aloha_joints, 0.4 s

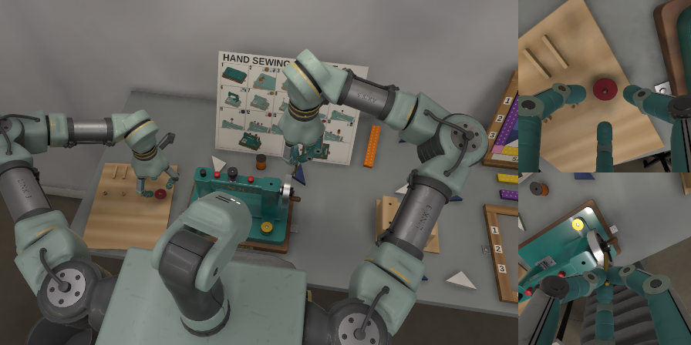R joints 105 29 -81 108 -117 127 7, 432 -104 298, 0 0 -100, -86 -50 1, 0, tips 0 -6 146, 8 5 146, -7 4 146. L joints 99 49 -118 111 -115 80 -47, 453 268 64, -1 0 -100, 9 -100 0, 45, tips 0 31 146, 26 -15 146, -26 -15 146. Torso joints 409. Base. Camera -129 -91 1047, 56 7 -83, 14 -99 1
[1.724, 0.864, -2.063, 1.935, -2.006, 1.399, -0.823, 0.32, 0.000, 0.031, 0.146, 0.026, -0.015, 0.146, -0.026, -0.015, 0.146, 1.826, 0.509, -1.405, 1.892, -2.046, 2.212, 0.120, 0.00, 0.000, -0.006, 0.146, 0.008, 0.005, 0.146, -0.007, 0.004, 0.146, 0.409, 0.000, 0.000, 0.000]

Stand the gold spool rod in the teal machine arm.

[1.723, 0.862, -2.063, 1.935, -2.008, 1.398, -0.821, 0.32, 0.000, 0.031, 0.147, 0.027, -0.016, 0.146, -0.027, -0.015, 0.146, 1.771, 0.376, -1.377, 1.893, -2.080, 2.189, 0.274, 0.00, 0.000, 0.003, 0.140, -0.005, -0.001, 0.137, 0.005, -0.001, 0.138, 0.409, 0.000, 0.000, 0.000]
